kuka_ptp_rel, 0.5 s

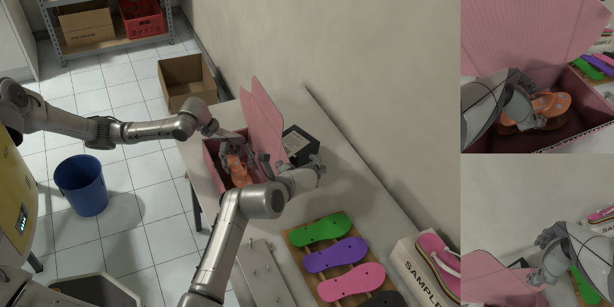R joints 59 35 -54 92 36 -38 105, 794 29 263, 14 85 -50, 99 -16 0, 67, tips 12 10 134, 26 93 136, 6 93 135, -10 44 71. L joints 22 29 -17 106 35 -69 54, 679 202 63, 5 -56 -83, -99 -16 5, 47, tips 13 -19 134, 26 -82 135, 8 -83 135, -11 -46 60. Torso joints 720. Base. Camera 489 -622 1063, 13 66 -74, 98 -20 0

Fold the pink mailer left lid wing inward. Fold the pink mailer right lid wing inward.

R: GRIP(56.6)
R: SET_thumb({thumb_x -0.1, thumb_y 5.7, thumb_z 0.0})
R: SET_index({index_x 0.0, index_y -4.0, index_z 0.1})
R: SET_middle({middle_x 0.0, middle_y -3.3, middle_z 0.0})
R: SET_ring({ring_x -1.0, ring_y 0.0, ring_z 0.1})
L: PTP_REL {A1 2.48, A2 3.20, A3 3.64, A4 5.48, A5 4.16, A6 -6.50, A7 3.04}
L: GRIP(69.7)
L: SET_thumb({thumb_x -0.8, thumb_y 6.5, thumb_z 0.1})
L: SET_index({index_x 0.0, index_y -6.1, index_z 0.1})
L: SET_middle({middle_x -1.0, middle_y -5.4, middle_z 0.5})
L: SET_ring({ring_x 0.1, ring_y 2.0, ring_z 7.5})
